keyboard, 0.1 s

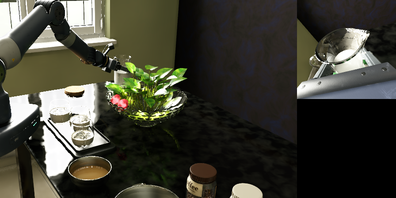R -108 510 1698, 71 42 57, 63 -1 -78, 82. Camera 624, 2 37 93, 100 -4 0

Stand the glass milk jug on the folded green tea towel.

> f1 x10
